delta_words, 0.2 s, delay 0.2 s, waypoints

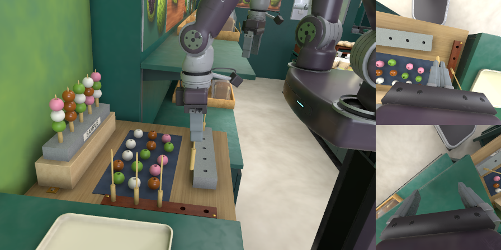R 262 191 1127, 0 100 0, -50 0 -87, 94. L 47 304 604, 10 100 -2, -8 -1 -100, 3. Base. Camera 450, 4 42 91, 100 -9 0

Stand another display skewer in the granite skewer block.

R right 0 tipaway 0 L right 10 up 5 away 52 ccw 1 tipright 1 close 3 B500500500
